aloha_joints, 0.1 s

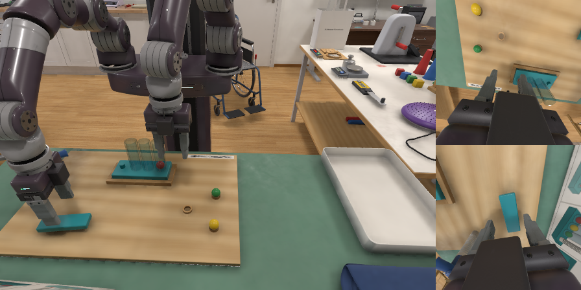R joints -3 57 9 65 0 50 -95, 579 -161 916, -1 0 -100, 99 14 -1, 65. L joints -15 34 5 103 1 38 15, 455 81 987, -1 0 -100, 1 -100 0, 48. Torso joints 748. Base. Camera 932 214 1355, -81 -4 -58, -5 100 0
[-0.265, 0.599, 0.083, 1.800, 0.010, 0.671, 0.265, 0.51, -0.051, 0.995, 0.151, 1.138, 0.006, 0.867, -1.663, 0.69, 0.748, 0.000, 0.000, 0.000]

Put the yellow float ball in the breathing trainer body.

[-0.167, 0.711, 0.072, 1.675, -0.002, 0.688, 0.176, 0.51, -0.051, 0.994, 0.151, 1.139, 0.005, 0.868, -1.663, 0.69, 0.748, 0.000, 0.000, 0.000]
